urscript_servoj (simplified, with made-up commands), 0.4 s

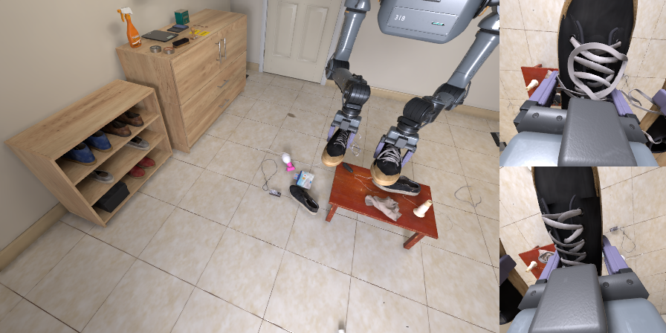R joints 7 2 -26 100 11 -99 15, 464 -102 778, 14 0 -99, 0 -100 0, 70. L joints 6 -1 -19 100 -11 -99 30, 464 98 778, 14 0 -99, 0 -100 0, 87. Torso joints 407. Base. Camera 1318 -68 1405, -61 -32 -72, -49 87 3
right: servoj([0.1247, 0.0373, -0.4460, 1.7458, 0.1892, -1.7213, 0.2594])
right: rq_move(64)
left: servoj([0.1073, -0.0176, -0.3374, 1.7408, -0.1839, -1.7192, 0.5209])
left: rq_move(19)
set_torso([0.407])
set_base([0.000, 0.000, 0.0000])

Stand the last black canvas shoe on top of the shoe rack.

right: servoj([0.1245, 0.0384, -0.4473, 1.7490, 0.1895, -1.7214, 0.2605])
right: rq_move(90)
left: servoj([0.1066, -0.0173, -0.3370, 1.7443, -0.1840, -1.7198, 0.5207])
left: rq_move(126)
set_base([0.006, -0.001, -0.0084])
